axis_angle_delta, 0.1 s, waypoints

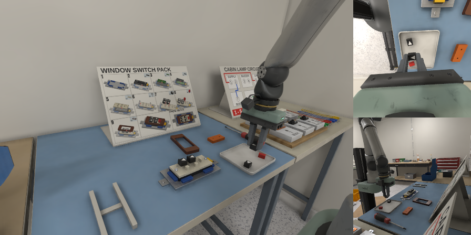R 358 -198 77, 0 0 -100, 100 8 0, 21. Camera 91 308 346, 76 -54 -36, -56 -82 6

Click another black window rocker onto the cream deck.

position: 2.2 9.1 0.1; rotation: 0.01 0.01 -1.00 38.0; gripper: 0.0
